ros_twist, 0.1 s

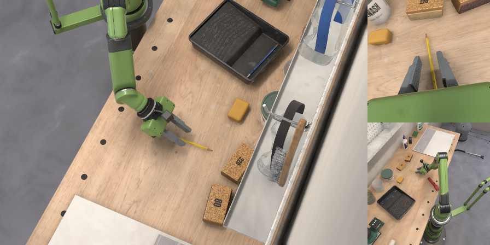R 495 12 27, 51 55 -66, 74 -68 0, 36. Camera 1198 -248 1611, -42 15 -89, 36 93 -1

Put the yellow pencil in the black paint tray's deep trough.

twist: {linear: {x: 0.039, y: 0.041, z: -0.051}, angular: {x: 0.00, y: 0.00, z: 0.00}}
gripper: {position: 0.027}
